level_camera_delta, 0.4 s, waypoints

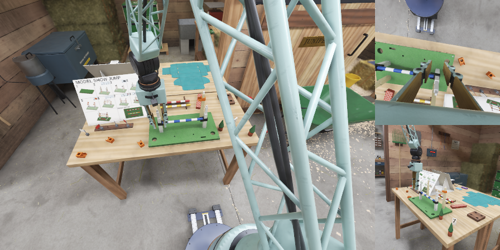R -151 582 530, 2 100 0, -99 2 -16, 41. Base. Camera 754, 0 75 66, 100 0 0

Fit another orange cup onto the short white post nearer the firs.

R385585483499442502500 B500500500
